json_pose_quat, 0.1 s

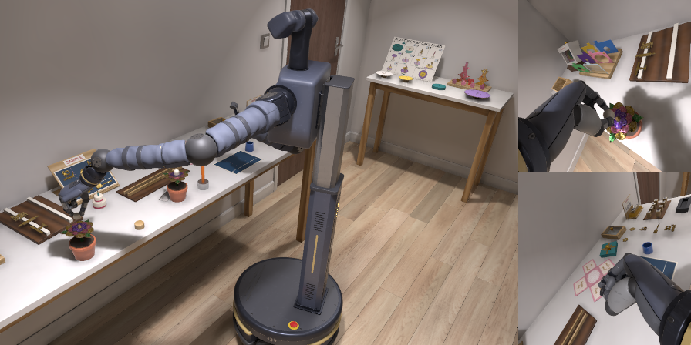R 423 -90 192, 87 10 -49, 4 -99 -13, 0, tips 21 44 81, 17 48 125, 7 44 75, -10 40 66, -22 39 59. L 585 645 174, 3 1 -100, -85 -52 -3, 6, tips 16 -30 124, 16 -59 125, 7 -45 63, -10 -42 56, -22 -42 51. Base. Camera -336 1563 1005, 27 -83 -49, -94 -34 4
{"right": {"position": [0.423, -0.090, 0.192], "rotation": [0.066, -0.863, 0.013, -0.500], "gripper": 0.000, "thumb": [0.021, 0.044, 0.081], "index": [0.017, 0.048, 0.125], "middle": [0.007, 0.044, 0.075], "ring": [-0.010, 0.040, 0.066], "little": [-0.022, 0.039, 0.059]}, "left": {"position": [0.585, 0.645, 0.174], "rotation": [0.012, -0.873, 0.488, -0.008], "gripper": 0.006, "thumb": [0.016, -0.030, 0.124], "index": [0.016, -0.059, 0.125], "middle": [0.007, -0.045, 0.063], "ring": [-0.010, -0.042, 0.056], "little": [-0.022, -0.042, 0.051]}, "base": [0.000, 0.000, 0.000]}

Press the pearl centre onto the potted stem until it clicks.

{"right": {"thumb": [0.022, 0.044, 0.081], "middle": [0.006, 0.044, 0.075], "ring": [-0.010, 0.040, 0.067]}, "left": {"position": [0.585, 0.645, 0.156], "gripper": 0.000, "thumb": [0.020, -0.069, 0.105], "index": [0.024, -0.020, 0.102], "middle": [0.007, -0.044, 0.064]}}
